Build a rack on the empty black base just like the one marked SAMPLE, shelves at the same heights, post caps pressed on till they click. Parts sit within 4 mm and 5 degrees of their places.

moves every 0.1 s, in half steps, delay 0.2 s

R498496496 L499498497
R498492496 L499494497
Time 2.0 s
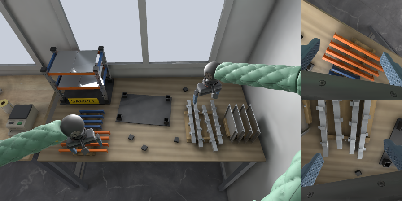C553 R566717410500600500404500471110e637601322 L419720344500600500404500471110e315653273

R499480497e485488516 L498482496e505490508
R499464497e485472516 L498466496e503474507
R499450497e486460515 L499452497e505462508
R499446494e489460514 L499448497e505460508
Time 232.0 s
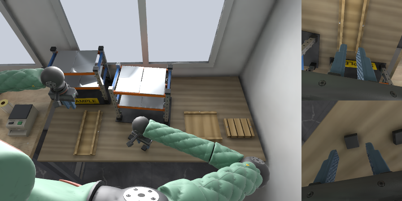C553 R482762366500600500416501554050e592696305 L395699389500600500401500511019e272639362

R501544498e490512501
R501538498
R501524498
R501512498
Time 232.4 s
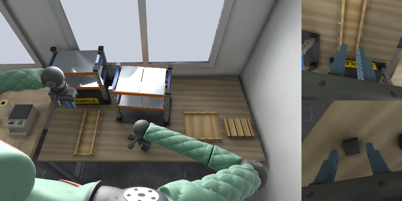C553 R482771366500600500416500555050e591699304 L395699389500600500401500511019e272639362

hold
R499498497
R499498497500500500460
R499498497500500500460
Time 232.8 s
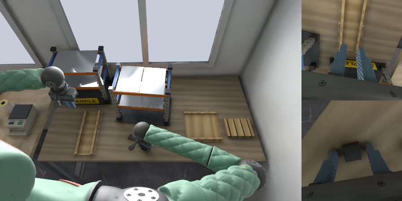C553 R482774366500600500416500555050e591700303 L395699389500600500401500511019e272639362

R500498500500500500460
R500498500500500500460
R501496498500500500472
hold
R501496498
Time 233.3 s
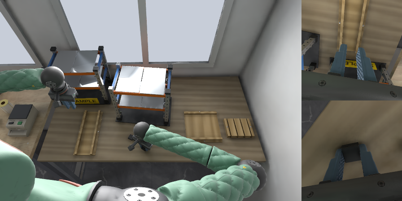C553 R482774366500600500416500555028e590700303 L395699389500600500401500511019e272639362

R500486500
R498470503
R491450514
R486438526500496500500
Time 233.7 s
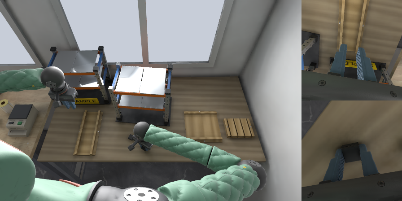C553 R482772366500600500416500555028e591699304 L395699389500600500401500511019e272639362

R478426538500492500500
R474414545500490500500e479480563
R472404541500486500500e479474567
R473398535500484500500e481472564
